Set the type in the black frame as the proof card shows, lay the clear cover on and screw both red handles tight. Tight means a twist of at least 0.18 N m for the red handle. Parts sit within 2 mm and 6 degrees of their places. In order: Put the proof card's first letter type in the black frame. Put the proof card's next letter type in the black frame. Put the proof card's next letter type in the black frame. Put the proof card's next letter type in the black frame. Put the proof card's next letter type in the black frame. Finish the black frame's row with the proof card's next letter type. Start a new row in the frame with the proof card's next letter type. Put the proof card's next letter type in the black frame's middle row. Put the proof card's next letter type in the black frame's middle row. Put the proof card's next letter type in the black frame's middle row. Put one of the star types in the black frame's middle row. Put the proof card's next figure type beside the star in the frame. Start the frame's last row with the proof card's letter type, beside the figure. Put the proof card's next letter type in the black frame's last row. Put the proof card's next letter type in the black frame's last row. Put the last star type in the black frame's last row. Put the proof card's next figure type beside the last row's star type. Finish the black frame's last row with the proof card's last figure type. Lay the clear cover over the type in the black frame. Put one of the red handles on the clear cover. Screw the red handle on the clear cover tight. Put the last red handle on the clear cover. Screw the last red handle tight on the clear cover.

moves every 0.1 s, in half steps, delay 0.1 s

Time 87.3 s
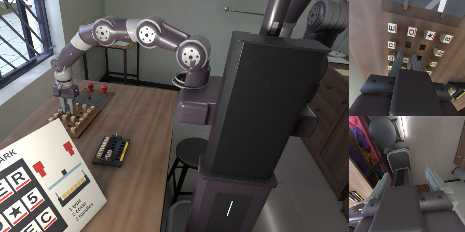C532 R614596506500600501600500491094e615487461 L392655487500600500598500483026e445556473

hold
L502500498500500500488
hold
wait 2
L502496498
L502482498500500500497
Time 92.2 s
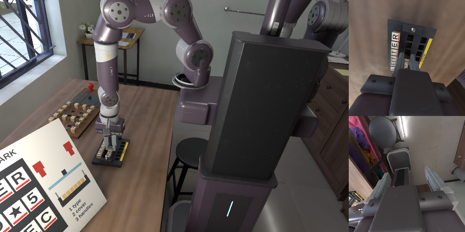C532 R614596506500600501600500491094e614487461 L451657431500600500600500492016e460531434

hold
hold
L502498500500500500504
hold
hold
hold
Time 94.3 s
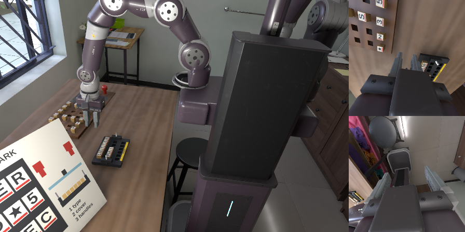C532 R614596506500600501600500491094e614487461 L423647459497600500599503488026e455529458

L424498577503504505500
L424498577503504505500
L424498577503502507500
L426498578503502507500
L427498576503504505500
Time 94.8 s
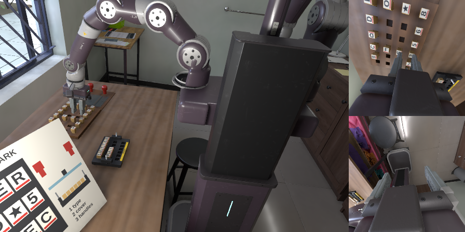C532 R614596506500600501600500491094e614487461 L404647478494600501599506486026e451537468

L432498570503504505500
L441498562
L454500548501502504500
L467500532501502504500
L480502519
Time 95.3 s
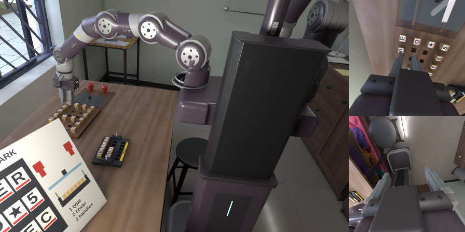C532 R614596506500600501600500491094e615487461 L387647495491600502598509484026e447552476

L490510508
L498512502
L500508500
L502504500
hold
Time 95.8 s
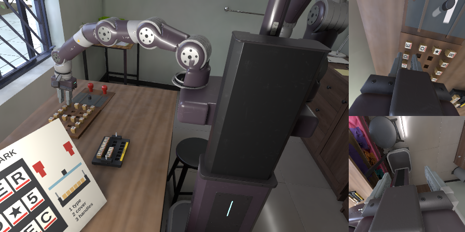C532 R614596506500600501600500491094e615487461 L384650498490599502598510483026e446558477

L502500498
hold
hold
hold
L502502498502502500500
L500512498
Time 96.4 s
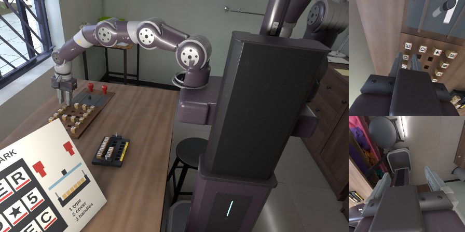C532 R614596506500600501600500491094e615487461 L384650498490599502598511483026e446558477

L500518498502500500500
L500518498502500500500
L500514498
L502508498
L502502498
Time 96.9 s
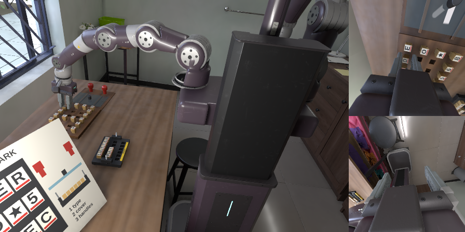C532 R614596506500600501600500491094e615487461 L383655498490599504598511482026e446563477

L502500498
L502498498500500500488
hold
hold
hold
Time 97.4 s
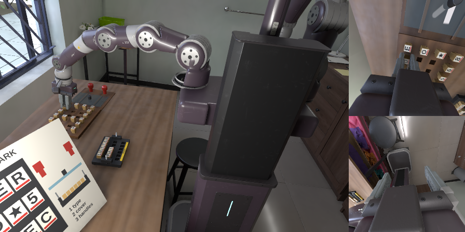C532 R614596506500600501600500491094e615487461 L383656498490599504598510482017e446563477

L500488500
L500474500500500500497
L502454498
L505438497
L512442490
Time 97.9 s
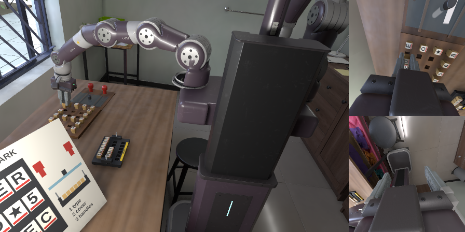C532 R614596506500600501600500491094e615487461 L384647498490599504598511482016e446555477

L522460480
L540480463
L555492447500498498500
L569496436
L577498429499498496500
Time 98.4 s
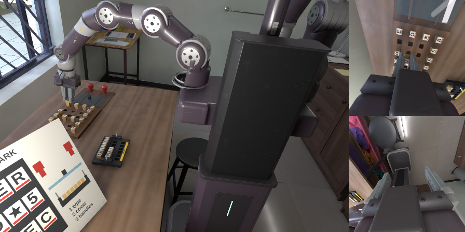C532 R614596506500600501600500491094e615487461 L393642489490599504598511483016e449541473

L579498427497496495500
L579498427497496495500
L579498427499496494500
L579500427499496494500
L579500427
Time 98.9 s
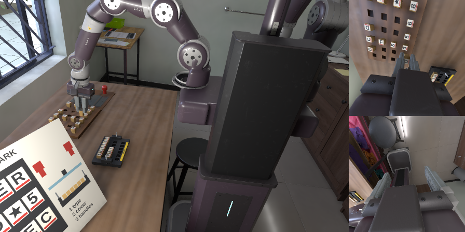C532 R614596506500600501600500491094e614487461 L416642468493600503599507486016e456526461

L579498427499498496500
L579498429497496493500
L579500429497496493500
L579500429499496494500
L577500429499496496500
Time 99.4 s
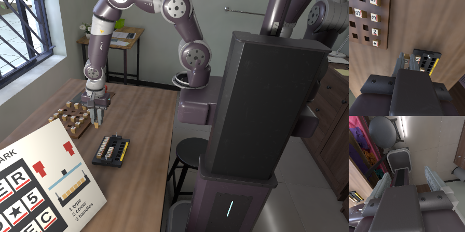C532 R614596506500600501600500491094e614487461 L436642451497600503599504489016e461521451

L571500436499498496500
L561498446499498496500
L546502460
L527512475498498498500
L514522488
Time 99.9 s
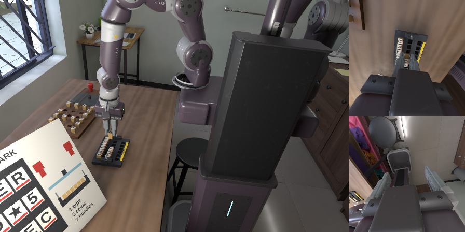C532 R614596506500600501600500491094e614487461 L451643437499600503600501491016e468518440

L507532495
L504530499
L502518500
L502508500
hold
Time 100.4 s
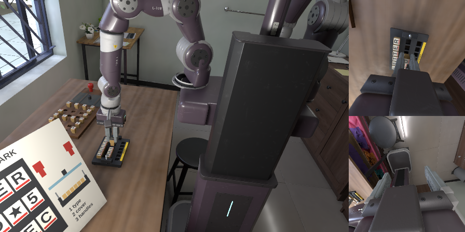C532 R614596506500600501600500491094e614487461 L452649436500600503600500491016e466524438

L502500500
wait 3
L502500500
L500502500498500500500
L500506500
L500512500
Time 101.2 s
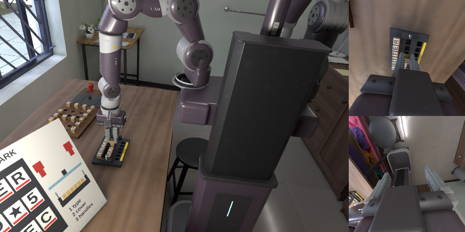C532 R614596506500600501600500491094e614487461 L452650436500600502600500491016e465525438

L502516500
L502518500
L502520500
L502520500
L502514500
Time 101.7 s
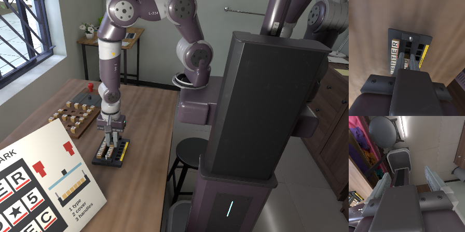C532 R614596506500600501600500491094e614487461 L452656436500600502600500491016e464530438

L502506500
hold
hold
L502498500500500500504
hold
hold
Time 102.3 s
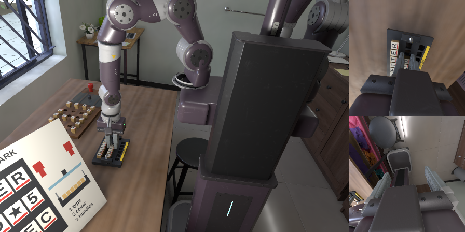C532 R614596506500600501600500491094e614487461 L452657436500600502600500491018e463532438

hold
L502490500
L502476500
L500462500
L500456500
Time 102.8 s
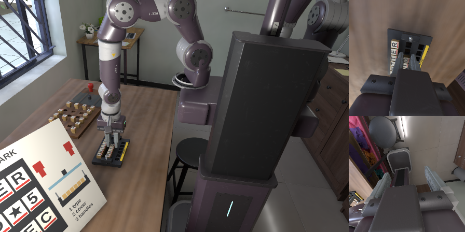C532 R614596506500600501600500491094e614487461 L452655436500600502600500491020e464530438

L499462508500500500506
L490480519
L479494535
L466498552
L452498568500502500500
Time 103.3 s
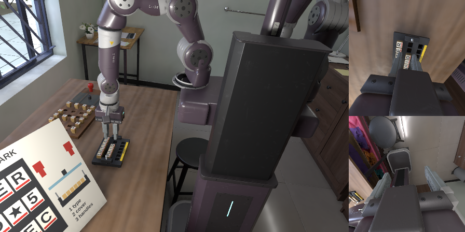C532 R614596506500600501600500491094e614487461 L448648441500600501600500491026e462523444

L446498581500504500500
L440498588
L440498590500504502500
L440498590
L440498592502504500500
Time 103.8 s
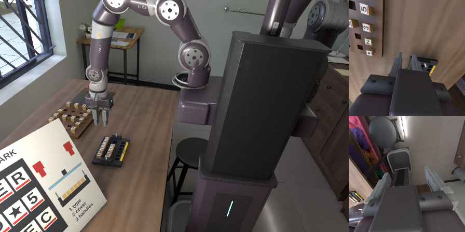C532 R614596506500600501600500491094e614487461 L434648461500600500599500489026e457525459

L440498592
L438498590502504500500
L438498590502504502500
L442498589502504502500
L448498580502504500500
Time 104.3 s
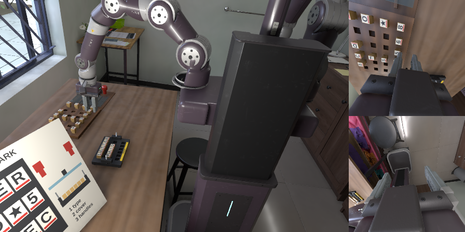C532 R614596506500600501600500491094e614487461 L415648488500600499599500485026e453536476

L454498569
L464498552502502502500
L475498536502502502500
L486502520
L496508509
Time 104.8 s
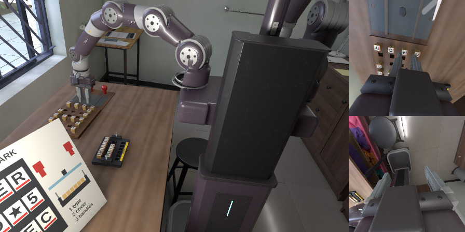C532 R614596506500600501600500491094e615487461 L405648502500600499599500483026e451543482

L499510504
L500508500
hold
L502500498
hold
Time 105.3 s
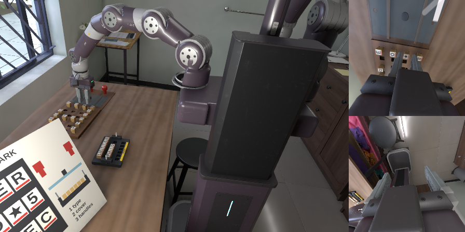C532 R614596506500600501600500491094e615487461 L404650503500600499599500483026e451546483

hold
hold
L502504498
L502512500502502500500
L502518500
L502520498
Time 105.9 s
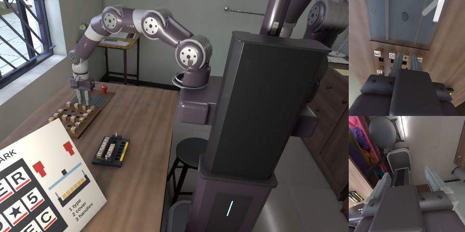C532 R614596506500600501600500491094e614487461 L404652504500600500598500482026e451547483

L500516498
L500510498
hold
L502498500
L502498500500500500488
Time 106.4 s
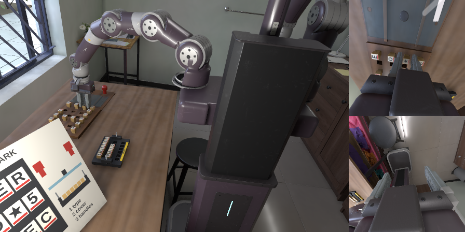C532 R614596506500600501600500491094e614487461 L404656504500600500598500482026e450551483

L502498498
hold
hold
L502488498
L502474498500500500497
L502456498
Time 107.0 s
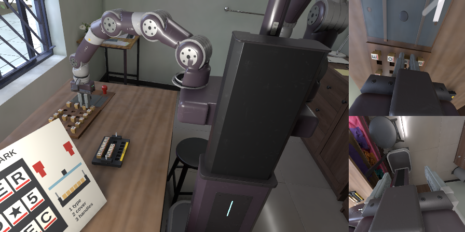C532 R614596506500600501600500491094e614487461 L404655503500600500598500482016e450550483

L502440498
L508442489
L517462477
L530482459
L544494439500498500500
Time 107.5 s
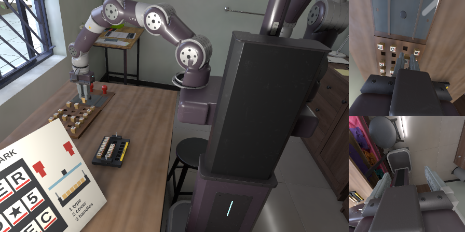C532 R614596506500600501600500491094e614487461 L407643500500600500598500482016e453536480

L555496425500496500500
L560496418
L562498418498496500500
L562498418
L563498416498496498500
